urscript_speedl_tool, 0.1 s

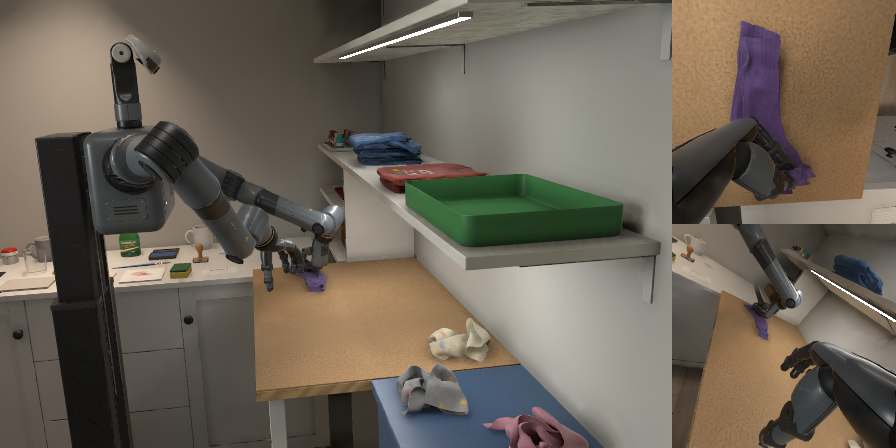R -162 473 1509, 7 99 15, 46 -17 87, 80, tips 17 -2 124, 28 95 124, 6 95 125, -17 95 121. L -145 590 2031, -67 39 63, -29 -92 27, 0, tips 14 -33 124, 23 -47 124, 6 -48 124, -13 -47 121. Base. Camera 1463, -1 22 98, 100 4 0

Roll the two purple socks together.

speedl(in_tool([0.000, 0.000, 0.000, 0.00, 0.00, 0.00]), a=5) # right
rq_move(43) # right
set_thumb([0.000, 0.000, 0.000]) # right
set_index([0.000, 0.000, 0.000]) # right
set_middle([0.000, 0.000, 0.000]) # right
set_ring([0.000, 0.000, 0.000]) # right
speedl(in_tool([0.002, -0.014, -0.006, 0.00, 0.00, 0.00]), a=5) # left
rq_move(254) # left
set_thumb([0.000, 0.000, 0.000]) # left
set_index([0.000, 0.000, 0.000]) # left
set_middle([0.000, 0.000, 0.000]) # left
set_ring([0.000, 0.000, 0.000]) # left
set_base([0.000, 0.000, 0.00])
